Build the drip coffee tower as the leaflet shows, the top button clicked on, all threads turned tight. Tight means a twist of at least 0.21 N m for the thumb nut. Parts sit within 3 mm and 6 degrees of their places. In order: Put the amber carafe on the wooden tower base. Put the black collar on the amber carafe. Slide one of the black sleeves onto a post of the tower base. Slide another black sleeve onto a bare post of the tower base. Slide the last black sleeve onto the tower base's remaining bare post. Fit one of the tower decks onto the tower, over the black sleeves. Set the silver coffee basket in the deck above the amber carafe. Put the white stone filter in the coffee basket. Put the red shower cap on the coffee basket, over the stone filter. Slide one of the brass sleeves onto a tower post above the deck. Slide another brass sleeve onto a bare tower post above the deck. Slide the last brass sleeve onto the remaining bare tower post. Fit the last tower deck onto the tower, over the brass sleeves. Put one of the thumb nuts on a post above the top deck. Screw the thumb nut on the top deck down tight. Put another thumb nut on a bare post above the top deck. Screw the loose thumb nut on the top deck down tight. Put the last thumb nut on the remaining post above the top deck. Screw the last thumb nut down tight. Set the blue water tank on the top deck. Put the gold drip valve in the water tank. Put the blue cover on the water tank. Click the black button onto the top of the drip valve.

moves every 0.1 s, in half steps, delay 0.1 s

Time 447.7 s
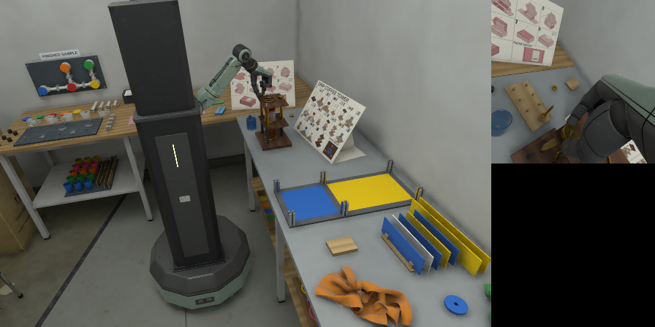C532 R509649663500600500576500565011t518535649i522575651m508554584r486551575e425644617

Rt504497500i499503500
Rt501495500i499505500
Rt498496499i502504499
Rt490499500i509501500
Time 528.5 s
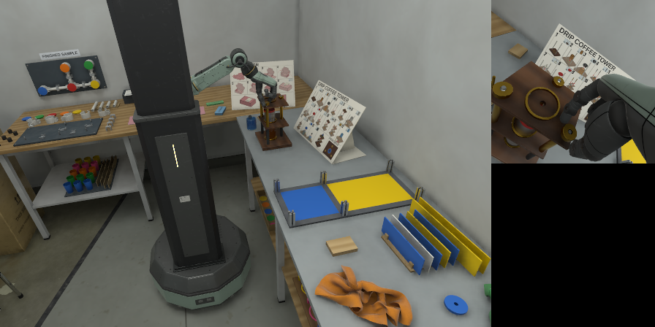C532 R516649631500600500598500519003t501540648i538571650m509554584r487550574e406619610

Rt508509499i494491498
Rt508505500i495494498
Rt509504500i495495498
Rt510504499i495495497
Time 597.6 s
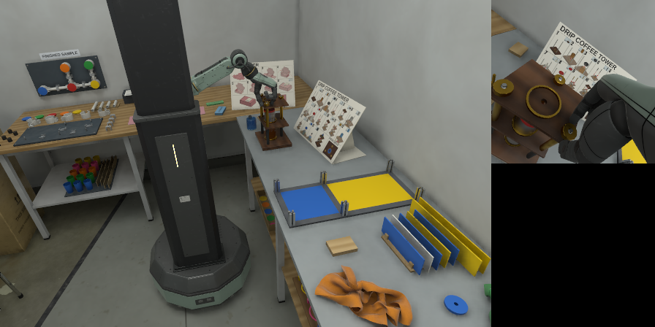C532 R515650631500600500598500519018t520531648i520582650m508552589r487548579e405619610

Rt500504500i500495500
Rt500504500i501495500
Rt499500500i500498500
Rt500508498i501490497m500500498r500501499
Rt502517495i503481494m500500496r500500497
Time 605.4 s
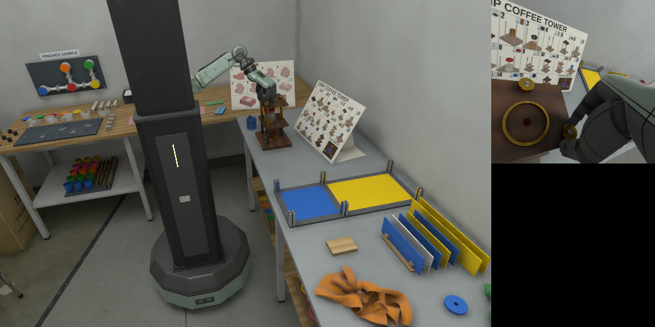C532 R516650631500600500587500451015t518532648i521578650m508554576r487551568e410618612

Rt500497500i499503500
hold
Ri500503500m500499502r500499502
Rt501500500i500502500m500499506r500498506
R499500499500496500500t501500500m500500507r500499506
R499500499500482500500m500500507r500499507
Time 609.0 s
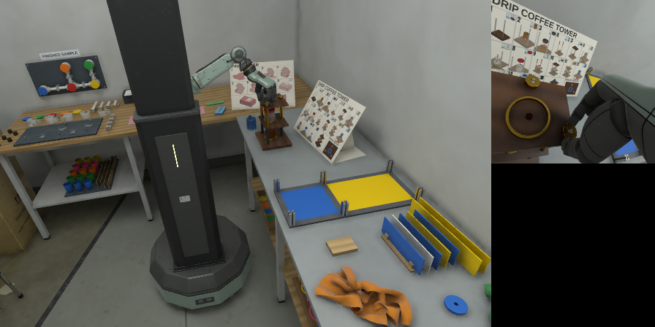C532 R515650631500600500591500459009t517536648i522575649m508554576r486552568e409618612

R500500500499516501500
R499498501500512500500t507522493i502480493
hold
hold
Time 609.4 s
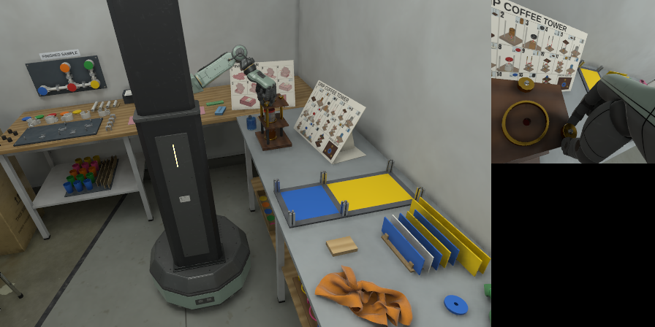C532 R515650631500600500587500451009t518536648i521575649m508554576r486552568e410618612

Rt507520494i503481494
Rt503510498i501490498
R500500500t499500500i500499500
Rt499499500i500500499
Ri500500499
Rt501500500i500500499
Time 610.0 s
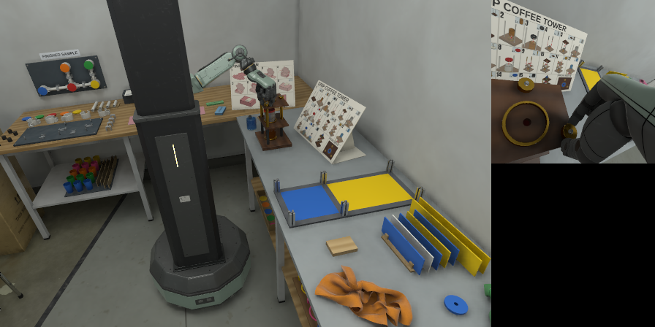C532 R515650631500600500587500451013t517534648i521577649m508554576r486552568e410618612

Rt501499500i500501500
Rt501497500i500502500
Ri499503500
Ri500502500m500500501r500500501
Ri500502500m500499506r500498505
R500500500500490500500t501499501i500501501m500498509r500499506
R500500500500474500500i499501501m500497506r500499506
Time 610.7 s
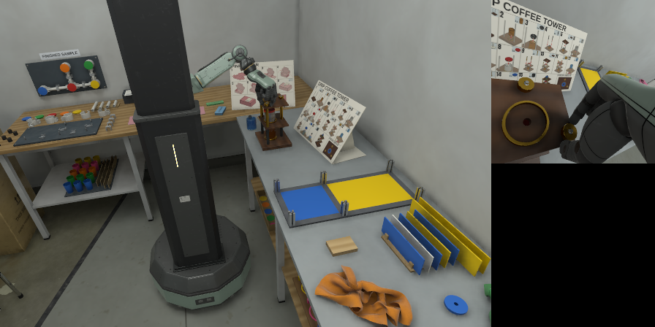C532 R515650631500600500588500452017t518531648i520581649m508553579r486551571e410618612

R499500501500458500500m500498505r501499506
R497500500500446500500t501500500m500499504r501498505
R500498500500440500500m500500503r500498504
R500500500501438499500i500500499m500501502r500499502
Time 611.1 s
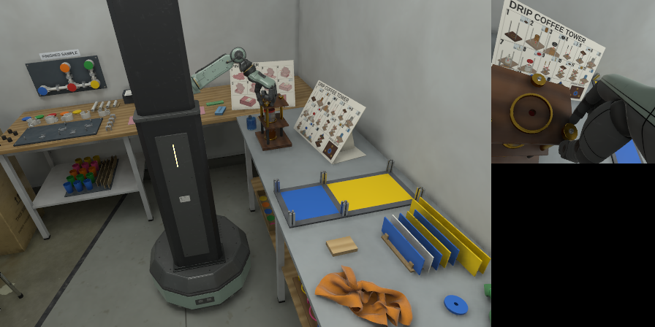C532 R515650631499600499599500484017t519530649i520582650m508550586r487549578e406619610

R501500499501442499500m500501502
R501500499500462500500r500500501
Rm500501502
Ri500500501
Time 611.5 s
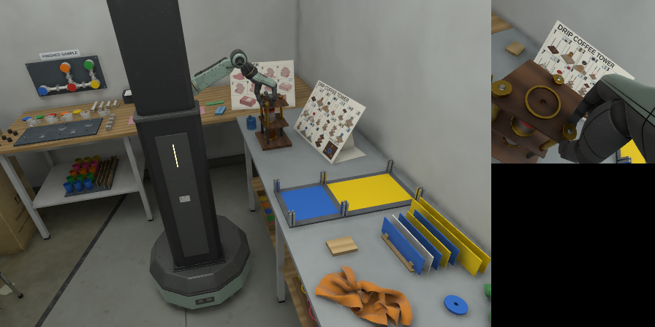C532 R516650631500600499598500519017t519530649i520582649m508551588r487548579e406619610

Rt500502500i500501501
Rt500505500i500497500
Rt500505500i500494500
Rt500505500
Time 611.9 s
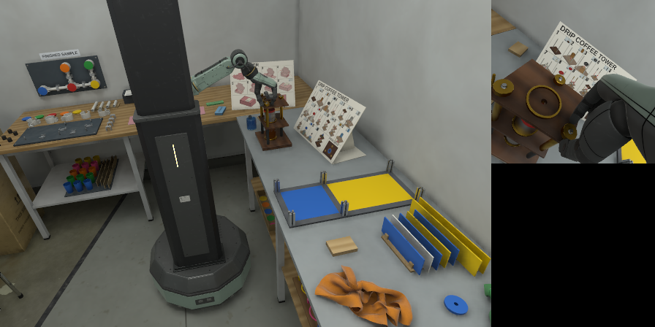C532 R516650631500600499598500518013t519534649i520580650m508552589r486548580e406619610

Rt500499500i501495500
Rt500499500i501494500
Rt500504499i500496499
Rt501514497i502487496m500500497r500500498
Rt502522494i503480493m500499496r500500496
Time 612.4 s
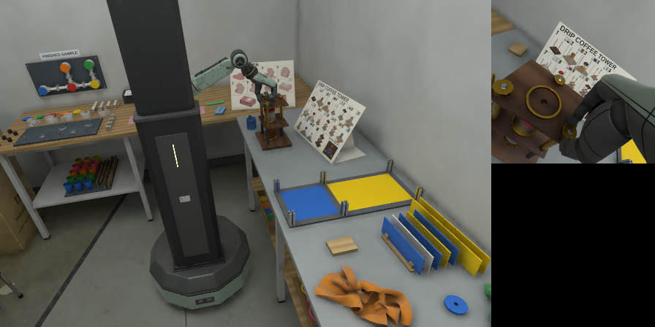C532 R516650631500600499598500518011t519534649i521576650m508552589r486548580e406619610

Rt502525492i504477491
Ri504476491m500500496r500500496
R500498500500508500500m500500496r500500497
R500498500500518500500m500500496r500500497
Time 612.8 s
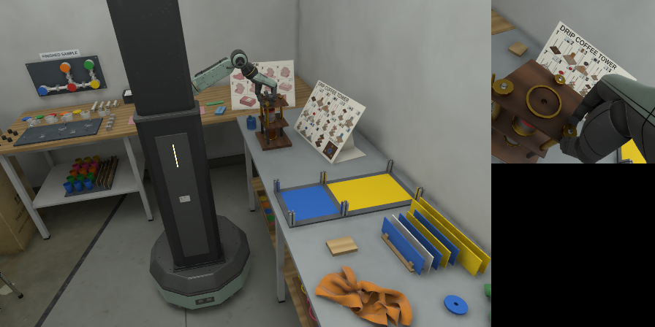C532 R516650631500600500598500518008t519536649i521575650m508552584r486548575e406619610

R499498501500526500500t503524492m500500496r500501497
R499498499500530500500
R499498499500532500500t505524492i504477492m500500496r500501497
R499498499500534500500
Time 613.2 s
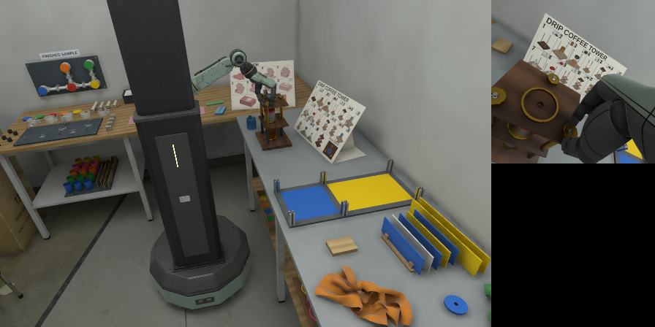C532 R516650631500600500600500498008t517537648i521575650m508552580r486549571e405619610

R499498499500532500500t506524492m500501497r500501497
R499498499499530499500
R499500499500530500500
R500500500500528500500m500501499r500502499
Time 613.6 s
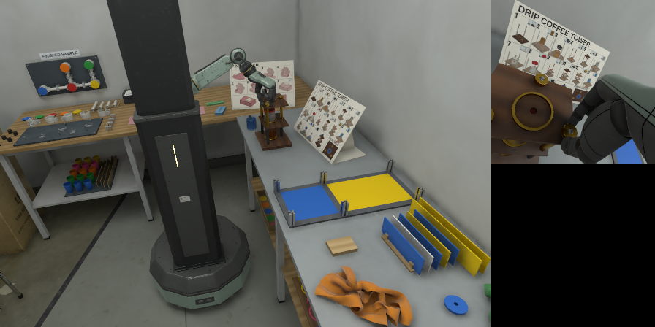C532 R515650631500600500596500474008t517537648i522575650m508553576r486550568e407618611

R500498500499526501500
R499498499499524501500
R499500499500520500500
R499498499500516500500t508524492
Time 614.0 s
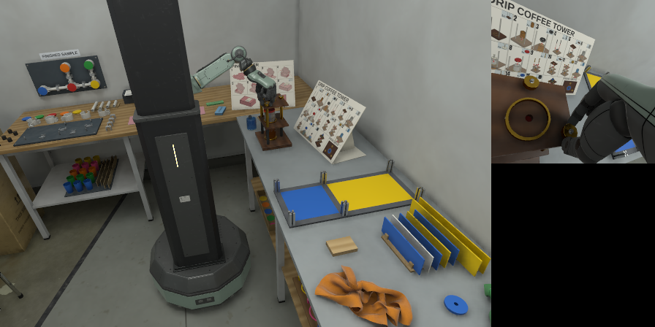C532 R515650631500600500590500456009t516537648i522575650m508554576r486552567e409618612

R499498499
hold
hold
Rt504514496i501487496
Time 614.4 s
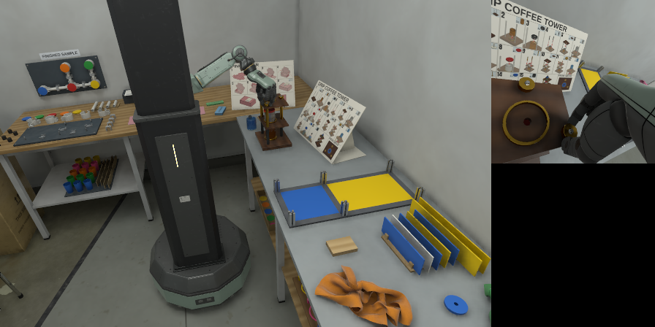C532 R515650631500600500588500452009t517537648i522575650m508554576r486552567e410618612

R499498499500502500500t500501500i500499500
Rt500499500i500501500
hold
Rt501500500i500500499
R500500500t500499500i500500499
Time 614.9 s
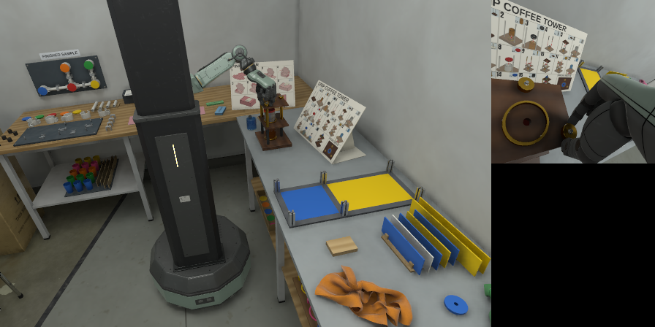C532 R515650631500600500587500451012t517534649i522578650m508554576r486552567e410618612

Rt500496500i499504500
Rt502494500i499505500m500499506r500498505
Rt502496500m500498509r500497508
Rt502499500i499502500m500498509r500497508
R500500500500492500500m499500507r500499506
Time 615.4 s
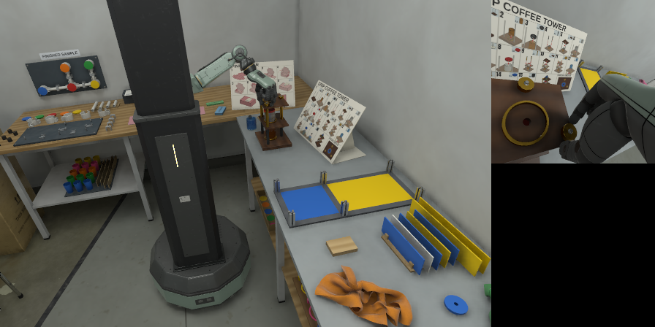C532 R515650631500600500587500451019t518529649i521582650m508552583r486549574e410618612

R500500500500478500500m499501504r500499504
R500500500500474500500t501500500i500499500m500500503r500500503
R500500500500480500500m500501502
R500500500500490500500r500500501
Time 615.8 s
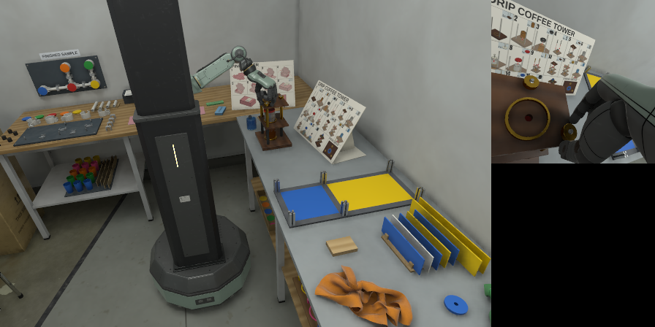C532 R515650631500600500593500464018t519530649i520583650m508552588r486548579e408618611

R500500500500496500500m500501501
hold
hold
Rt500503500i500497500
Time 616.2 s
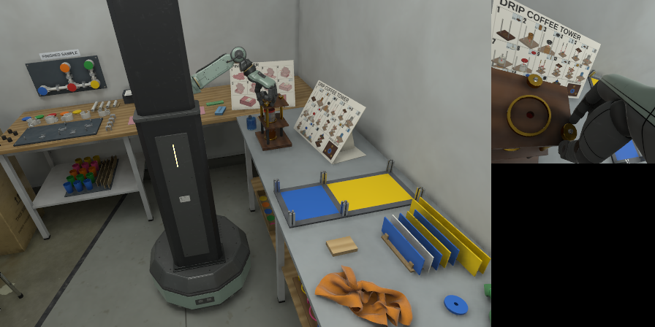C532 R516650631500600500594500467018t519530649i520582650m508553589r486548579e408618611

Rt500505500i500495500
Rt500505500i500495500
Rt500504500i501495500
Rt500499500i501495500
Rt500501500i500499500
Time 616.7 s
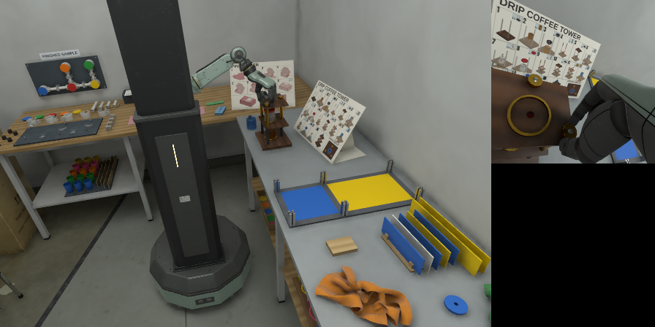C532 R516650631500600500594500467012t519534649i521577651m508553589r486548579e408618611

Rt501509498i501492498m500500499r500500499
R499500501t502518495i503483494m500500496r500500496
Rt502524492i504476491
Rm500500496r500500496
Rt502523493m500500496r500500497
Rm500500496r500500497
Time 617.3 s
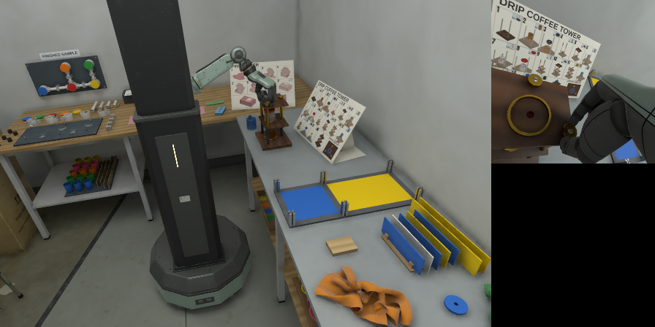C532 R515650631500600500594500467008t519537648i521575650m508553585r486548575e408618611

R500498500500502500500m500500496r500501497
R500498500500510500500m500500496r500501497
R500498500500516500500
R500498500500518500500m500500497r500501497
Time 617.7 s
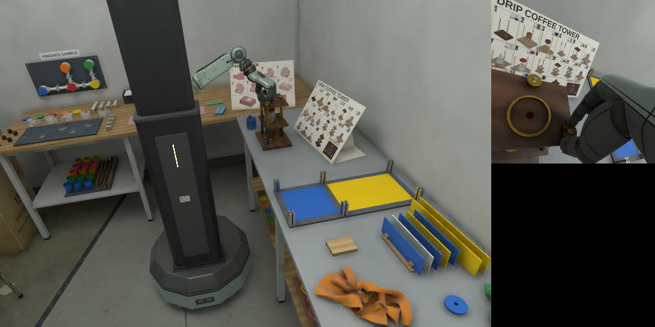C532 R515650631500600500593500462009t518536648i521575650m508553579r486549571e409618611

R500498500500520500500
R499500499500522500500t505523493m500501497r500501498
R499498499500522500500
R499498499500522500500t507523493r500501499
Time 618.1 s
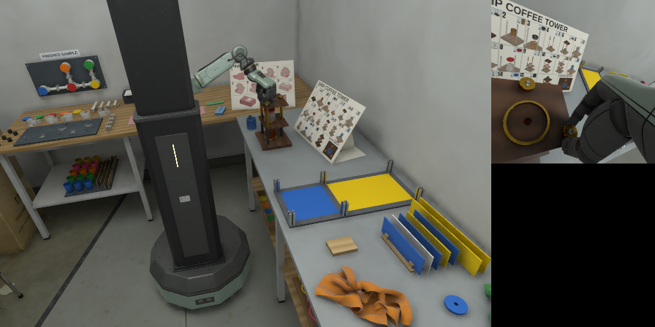C532 R516650631500600500586500449009t516537648i522575650m508554576r486550568e411618613

R499500499500522500500
R499498499500520500500
R499498499499516501500
R499498499499512501500t509524492
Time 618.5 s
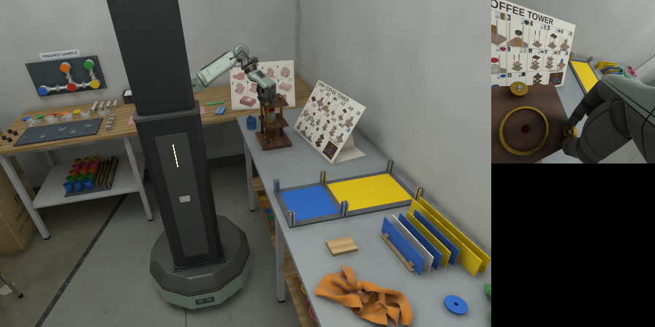C532 R516650631500600500577500436009t516536648i522575650m508554575r486551568e414618614

R499498499500508500500
hold
hold
hold
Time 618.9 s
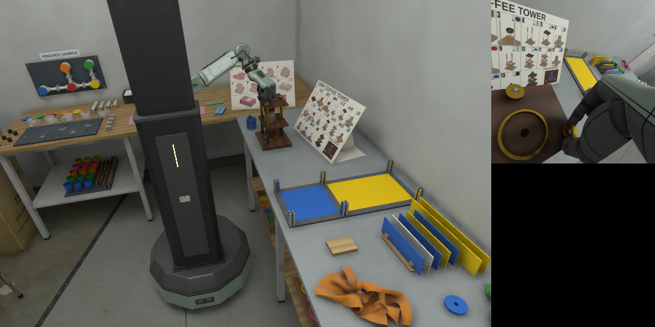C532 R516650631500600500574500433009t516536648i522575650m508554575r486551568e415618615

Rt506513496i501488496
Rt500501500i500499500
Rt500499500i500501500
hold
Rt501500500i500501500
R499500501
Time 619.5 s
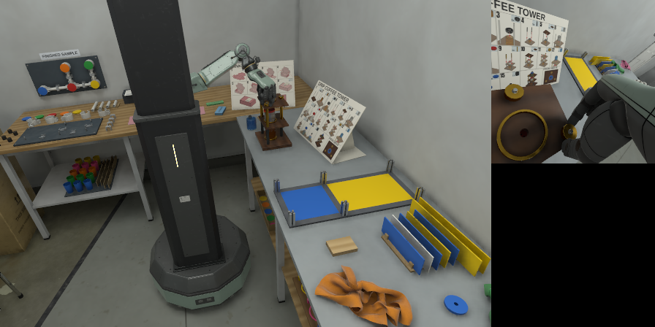C532 R515650631500600500574500433012t515534648i522577650m508554575r486551568e415618615

Rt500496500i499504500
Rt502495500i499505500m500499506r500498505
Rt503496500i499505499m500499507r500497508
Ri499502500m500500507r500497508
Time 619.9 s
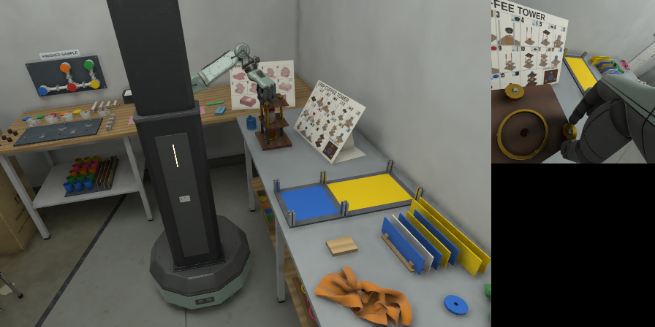C532 R515650631500600500574500433019t517530649i521582650m508553580r486549572e415618615

Rt502500500m500500507r500499507
Rm500500506
Rm500499505
Rm499500503r500500501
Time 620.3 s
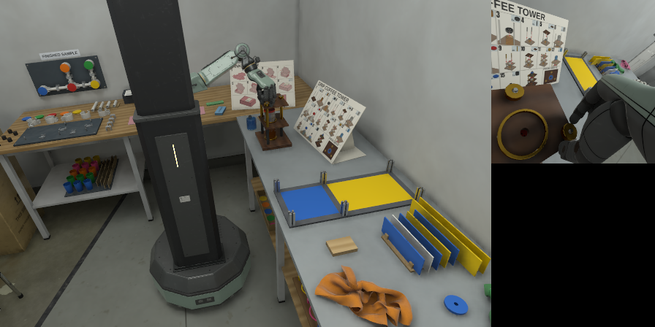C532 R515650631500600500574500433019t519530648i520583650m508553588r486548579e415618615

hold
R500500500500494500500r500500501
R500500500500478500500
R501500499500462500500
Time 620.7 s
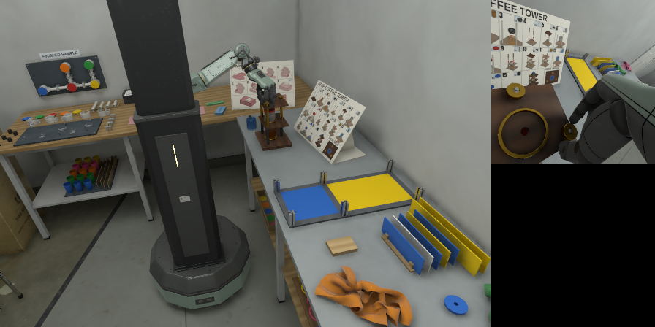C532 R515650632500600500579500438019t519530648i520583650m508553589r486548580e413618614

R501500499500448500500
R499500499500440500500
R499498499501438499500
R500500500501438499500
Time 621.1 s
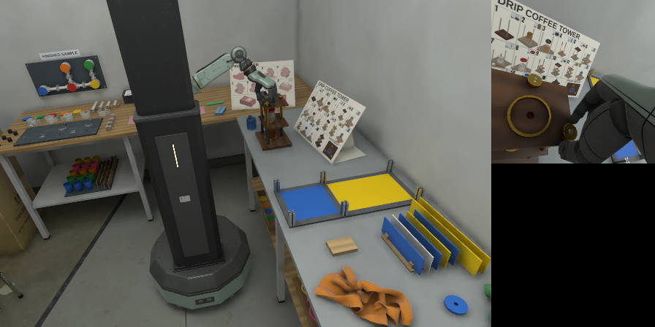C532 R515650631500600499597500477019t519530648i520583650m508553589r486548580e407618611

R500500500500438500500
R500500500500440500500
R501498499501460499500
hold
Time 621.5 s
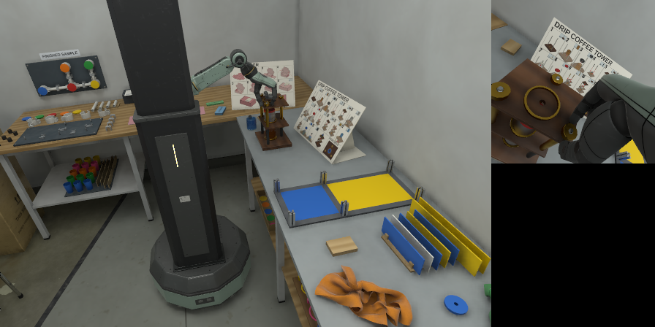C532 R516650631500600499598500518019t519530648i520583650m508553589r486548580e405619610

hold
Ri500498500
Rt500504500i500495500
Ri500494500
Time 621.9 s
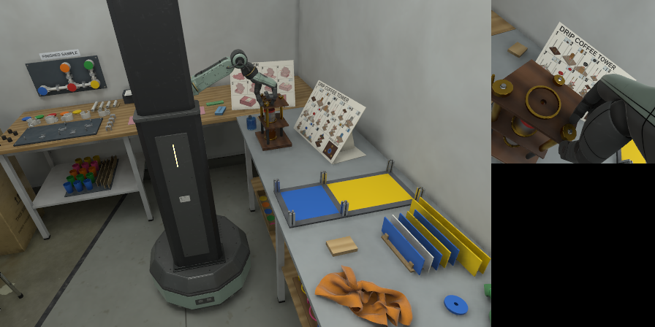C532 R516650631500600500598500518017t519530648i520581650m508553589r486548580e405619610

Rt500504500i500494500
Rt500504500i500494500
Rt500504500i501494500
Rt501506499i501492498r500500499
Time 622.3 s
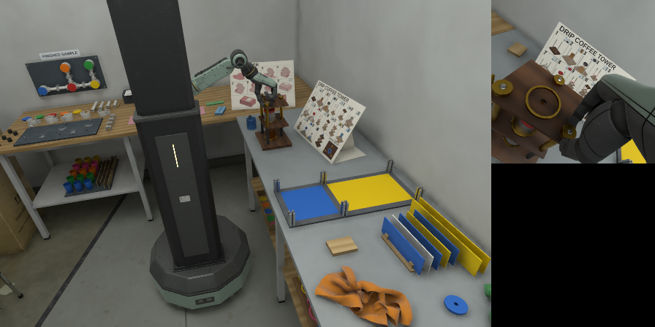C532 R516650631500600500598500518011t519534649i521576651m508553589r486548580e405619610

Rt502514496i503484495m500500496r500500497
Rt502523492i504476490r500500496
hold
R499500501t503524492i504475491m500500496r500500496
R499500501500504500500
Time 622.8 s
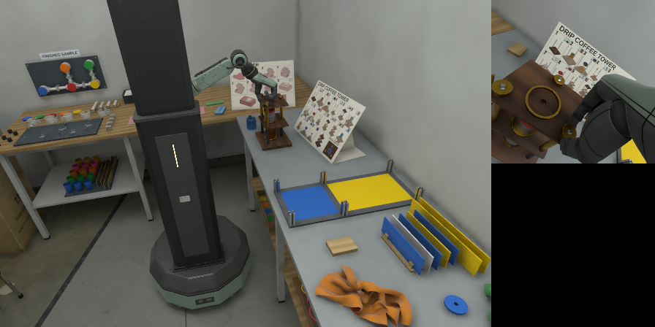C532 R516650631500600500598500518009t519535648i521574650m508553585r486548576e405619610

R499500501500512500500m500500496r500500497
R497500500500518500500m500500496r500501497
R499500499500520500500
R499500499499520501500m500500497r500501497
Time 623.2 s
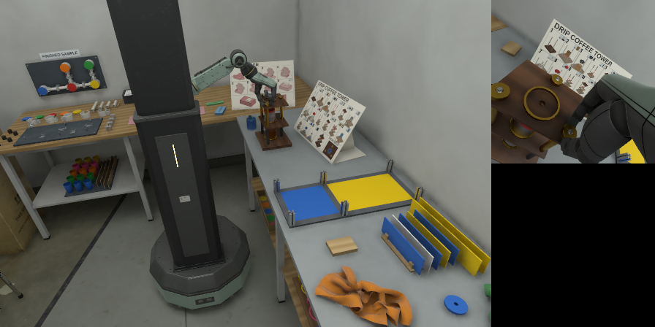C532 R516650631501600500600499509009t517536648i521574650m508553580r486549572e405619610

R499500499499522501500t506524493m500500497r500501497
R499500499500522500500
R499500499500522500500t508524493m500501498r500501498
R499500499500522500500
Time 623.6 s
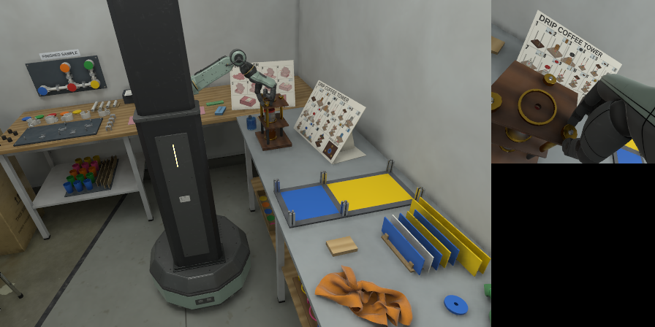C532 R516650632500600500600500493009t515536648i521574650m508553577r486550568e405619610

R499500499500520500500
R499500499499514501500t510525492i503476491r500501500
R499500499499510501500
R497500497500508500500
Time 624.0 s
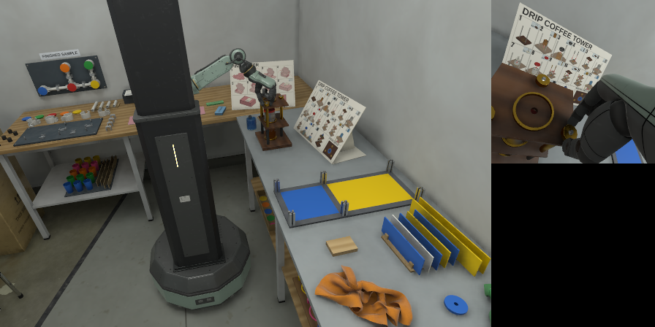C532 R516650632500600500598500481010t515535648i521574650m508554576r486551568e406618610

Rt511525492
hold
hold
Rt507515496i502485495
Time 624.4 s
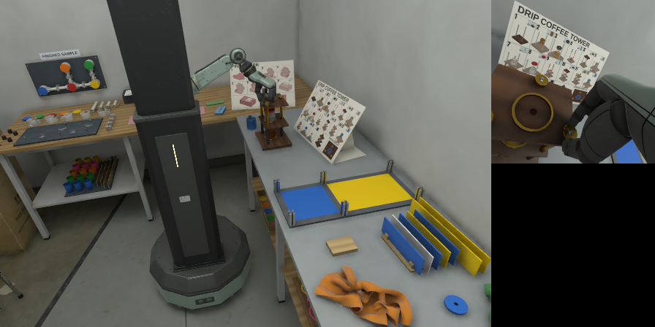C532 R516650631501600500598499479010t516535648i521574650m508554576r486551568e406618610

Rt501503499i501497499
Rt499500500i500501500
Rt500499500
R499500499t500499500i499500500
Rt500499500i499500500
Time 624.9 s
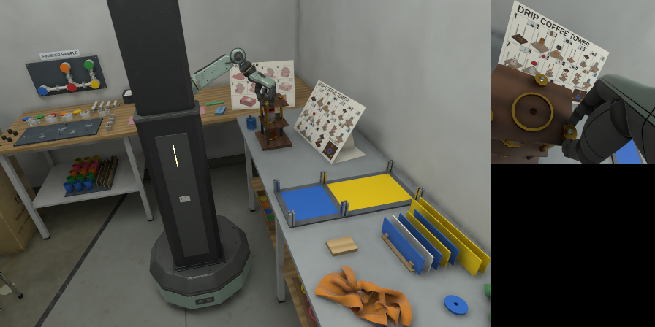C532 R516650631500600500598500479013t515533648i521577651m508554576r486551568e406618610

Rt500496500i499503499
Rt502495500i499506499m500501504r500498505
Rt503496500i499506499m500498508r500499506
Rt504499500i500503500m500499505r500499506
Rm500499508r500499506
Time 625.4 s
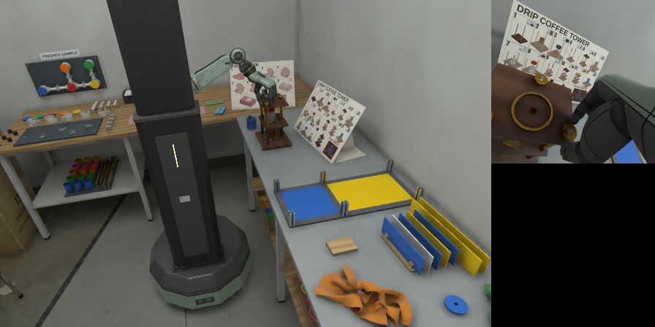C532 R515650631500600500598500478020t517529648i520583650m508553582r486550573e406618610

Ri500499500m500500507r500499506
Rr500499504
Ri500499500
Rr500500501
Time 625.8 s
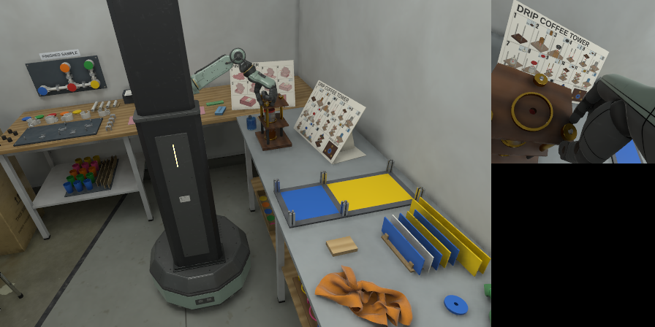C532 R516650631500600500598500478019t519529648i520583650m508552589r486549579e406618610

R500500500500494500500i500499500r500500501
R500500500500480500500
R500500500500464500500
R500500500500450500500
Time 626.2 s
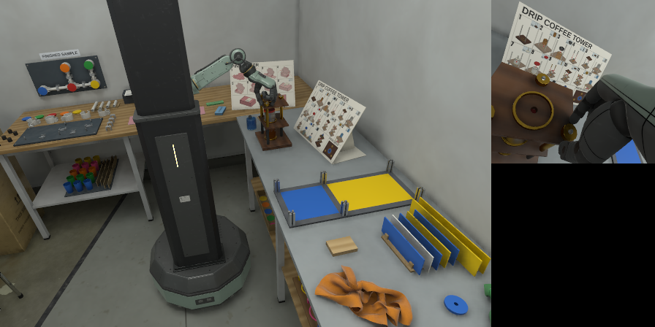C532 R515650631500600500599500489019t519529648i520583650m508552589r486549580e405619610

R500500500500452500500
R501498499500474500500
hold
hold
